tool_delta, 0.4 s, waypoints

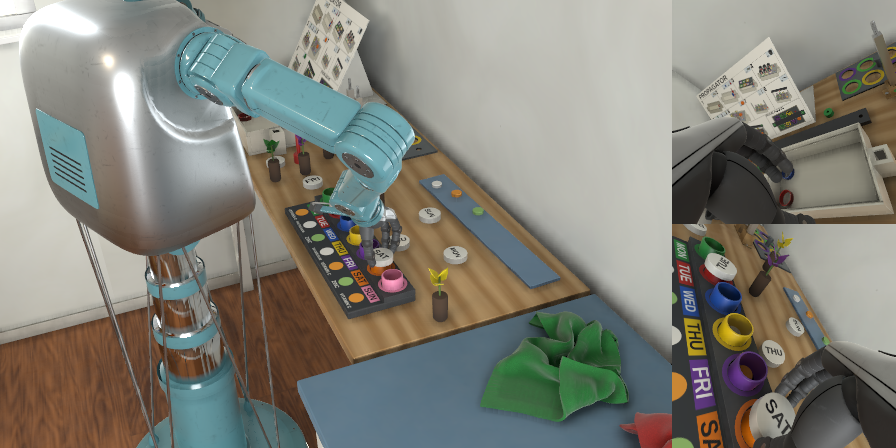R 16 919 1386, 0 100 0, 55 0 84, 44, tips 15 17 124, 21 76 125, 4 76 126. L -352 740 2037, 0 100 0, -66 0 -75, 47, tips 15 -16 125, 21 -78 126, 4 -78 126. Base. Camera 983, -4 52 85, 100 8 0

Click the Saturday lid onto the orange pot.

R500500504500500500485t500511498i500493499m500496499 L500500500500500500499t500501500i500500500m500500500 B500500500
